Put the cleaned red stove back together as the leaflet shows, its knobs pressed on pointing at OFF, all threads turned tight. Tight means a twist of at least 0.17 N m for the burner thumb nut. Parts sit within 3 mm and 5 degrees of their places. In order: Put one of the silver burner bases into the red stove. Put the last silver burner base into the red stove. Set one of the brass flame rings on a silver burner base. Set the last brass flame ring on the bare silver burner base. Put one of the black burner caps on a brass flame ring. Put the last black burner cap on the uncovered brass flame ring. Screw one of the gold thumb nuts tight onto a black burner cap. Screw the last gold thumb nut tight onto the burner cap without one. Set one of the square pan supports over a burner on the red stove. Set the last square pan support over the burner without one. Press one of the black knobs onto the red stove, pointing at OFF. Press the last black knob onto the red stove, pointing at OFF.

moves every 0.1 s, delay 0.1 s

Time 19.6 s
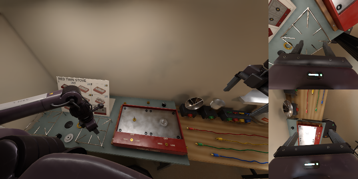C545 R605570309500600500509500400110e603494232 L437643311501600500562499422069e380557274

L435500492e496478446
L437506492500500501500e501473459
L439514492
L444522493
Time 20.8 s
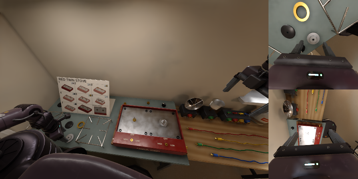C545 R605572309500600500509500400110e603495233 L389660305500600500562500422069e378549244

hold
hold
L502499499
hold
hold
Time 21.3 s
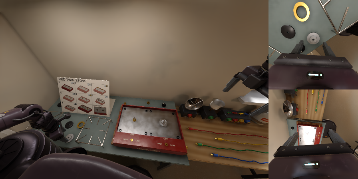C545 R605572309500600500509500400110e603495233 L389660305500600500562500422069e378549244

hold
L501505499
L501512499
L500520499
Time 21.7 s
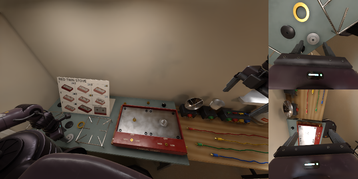C545 R605572309500600500509500400110e603495233 L389661305500600500562500422069e378549245

L500524499
L500521499
L501514499
L501507499
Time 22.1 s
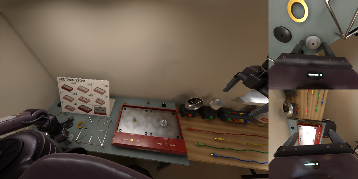C545 R605572309500600500509500400110e603495233 L389671305500600500562500422069e377551251

hold
hold
L500499498500500500474
hold
L500499499
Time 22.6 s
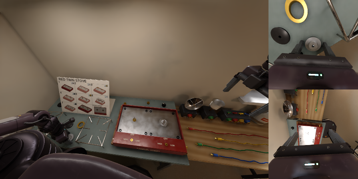C545 R605572309500600500509500400110e603495233 L389673305500600500562500422069e377551252

hold
hold
hold
hold
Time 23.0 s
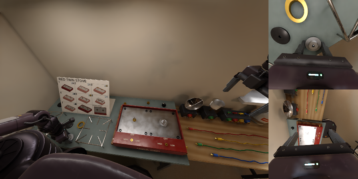C545 R605572309500600500509500400110e603495233 L389673305500600500562500422055e377551252

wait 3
L502489499e500502492
L504476500
L511460501
L520449503
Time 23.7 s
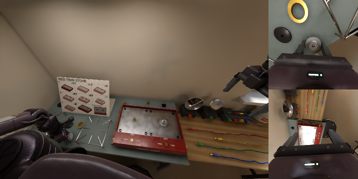C545 R605571309500600500509500400110e603495232 L390668305500600500562500422055e378551248

L533450506e501498494
L544459510e499499511
L554476513e497497533
L562491514
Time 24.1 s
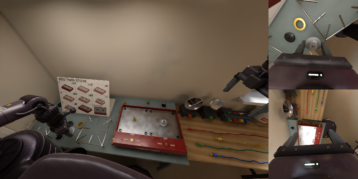C544 R605572309500600500509500400110e603495233 L403647309500600501562500422055e378549246

L565498515500500500500
L564499515
L564499514
L564499513
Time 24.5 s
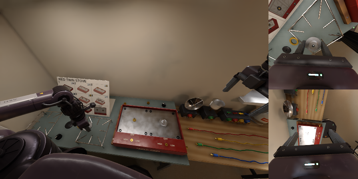C545 R605572309500600500509500400110e603495232 L427646315500600500562500422055e379551271

L564499513
L564498515e541507567
L563499515e550504562
L564499515e556499556
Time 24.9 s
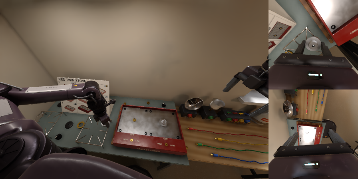C545 R605572309500600500509500400110e603495232 L459645322500600500562500422055e392555301

Re500501503 L565499513e561489549
Re500500502 L563498514e564483540
L558498513e559490530
L551499511e551499520
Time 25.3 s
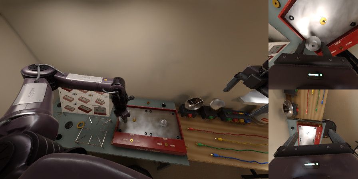C545 R605572309500600500509500400110e603495231 L486645329500600500563500422055e418551322

L534504507e536503511
L516508503
L505505500
hold
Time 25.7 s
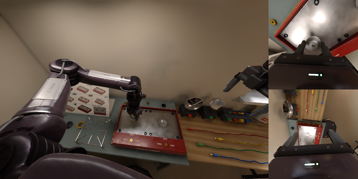C545 R605572308500600500509500400110e602495231 L501647333499600500562500422055e433551328

hold
hold
hold
hold
